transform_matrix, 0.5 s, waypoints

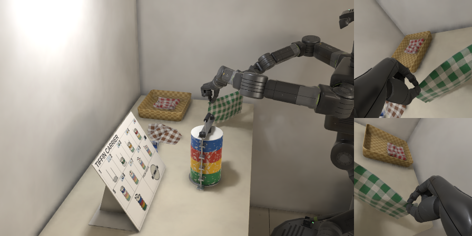R 561 -168 182, 12 2 -99, 96 -27 11, 0, tips 17 40 123, 20 53 125, 7 45 63, -10 43 56, -22 42 51. L 639 48 181, 9 -9 -99, -91 40 -12, 0, tips 19 -39 123, 20 -53 124, 7 -45 63, -10 -43 56, -22 -42 51. Base. Camera -109 1662 954, 45 -77 -44, -86 -51 0
right matrix: 0.264 0.957 0.123 0.561 0.963 -0.269 0.022 -0.168 0.054 0.113 -0.992 0.182; gripper: 0.000; thumb: 0.017 0.040 0.123; index: 0.020 0.053 0.125; middle: 0.007 0.045 0.063; ring: -0.010 0.043 0.056; little: -0.022 0.042 0.051
left matrix: -0.407 -0.909 0.086 0.639 -0.912 0.399 -0.092 0.048 0.050 -0.116 -0.992 0.181; gripper: 0.000; thumb: 0.019 -0.039 0.123; index: 0.020 -0.053 0.124; middle: 0.007 -0.045 0.063; ring: -0.010 -0.043 0.056; little: -0.022 -0.042 0.051
base: 0.000 0.000 0.000

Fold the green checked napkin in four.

right matrix: 0.267 0.960 0.086 0.504 0.962 -0.270 0.035 -0.148 0.057 0.074 -0.996 0.176; thumb: 0.017 0.058 0.116; index: 0.020 0.037 0.117; middle: 0.007 0.044 0.064; ring: -0.010 0.043 0.055
left matrix: -0.404 -0.913 0.050 0.582 -0.913 0.400 -0.080 0.068 0.053 -0.078 -0.996 0.176; thumb: 0.017 -0.055 0.116; index: 0.020 -0.037 0.117; middle: 0.007 -0.044 0.063; ring: -0.010 -0.042 0.056; little: -0.021 -0.042 0.051
